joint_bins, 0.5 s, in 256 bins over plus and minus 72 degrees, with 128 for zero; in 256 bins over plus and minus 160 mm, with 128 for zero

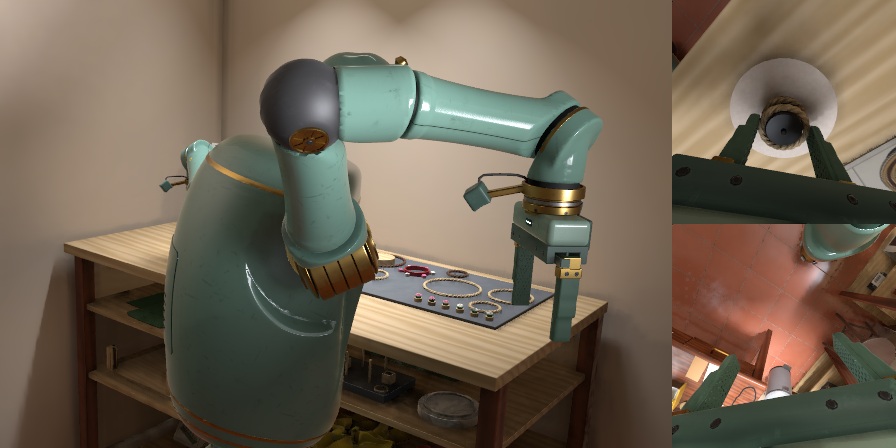R joints 38 136 -15 122 164 -98 42, 324 -423 278, 0 0 -100, 0 100 0, 110. L joints 130 132 -68 46 95 -133 -55, -120 771 68, -1 0 -100, 15 99 0, 56. Torso joints 218. Base. Camera -35 -1240 565, 14 97 -22, 99 -13 5

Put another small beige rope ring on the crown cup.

128 128 128 128 128 128 128 255 131 129 125 128 125 132 125 107 128 128 128 128
